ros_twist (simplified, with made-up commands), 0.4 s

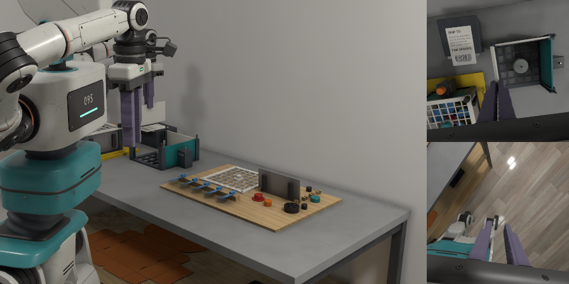R 330 -174 1189, 0 0 -100, 0 -100 0, 26. L 37 761 1053, 1 0 -100, 86 -52 1, 4. Base. Camera 761 -1284 1521, -21 94 -27, 97 23 2

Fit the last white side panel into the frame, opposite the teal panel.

right_twist: {linear: {x: 0.000, y: 0.000, z: 0.000}, angular: {x: 0.00, y: 0.00, z: 0.00}}
right_gripper: {position: 0.026}
left_twist: {linear: {x: -0.002, y: 0.002, z: -0.031}, angular: {x: 0.00, y: 0.00, z: 0.00}}
left_gripper: {position: 0.000}
cmd_vel: {linear: {x: 0.000, y: 0.000}, angular: {z: 0.000}}
